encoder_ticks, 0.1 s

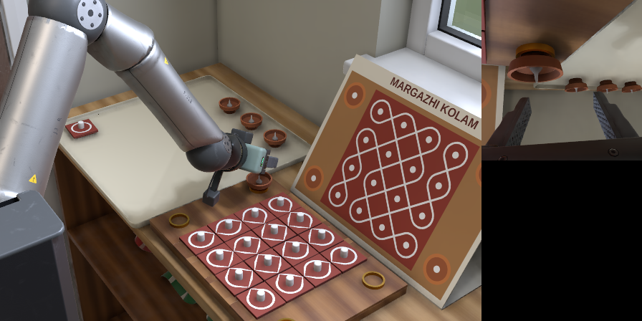R joints 57 35 -20 119 -30 -33 -150, 253 -587 76, 39 -73 -57, 88 47 1, 69. Torso joints 459. Camera -678 102 851, 68 -48 -56, -58 -82 0
2695,2451,1820,3397,1702,1670,339,69,459

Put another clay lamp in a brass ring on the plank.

2658,2477,1858,3273,1738,1835,379,69,458
